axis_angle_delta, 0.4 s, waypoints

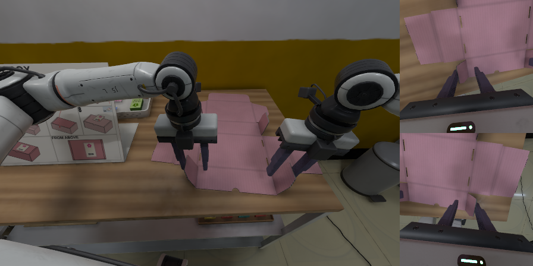R 404 -160 799, -1 8 -100, 11 -99 -8, 51. L 378 78 799, 1 -8 -100, 11 -99 8, 50. Base. Head 12 46. Camera 149 16 1171, 68 14 -72, 20 -98 0

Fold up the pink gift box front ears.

right position: -0.6 5.4 -0.2; rotation: 0.99 0.11 0.01 5.1; gripper: 5.0
left position: 0.6 -5.5 -0.2; rotation: -0.99 -0.10 0.01 5.2; gripper: 5.0
base: 0.0 0.0 0.0
